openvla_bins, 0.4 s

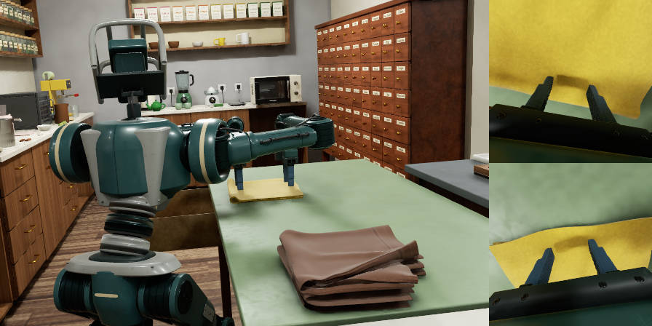R 158 63 1819, 5 98 19, 14 18 -97, 58. L -19 76 1804, 6 98 18, 12 18 -98, 57. Base. Camera 1238, -6 -98 -18

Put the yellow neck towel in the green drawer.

128 135 129 128 130 127 135 128 135 129 128 128 128 132 128 128 128
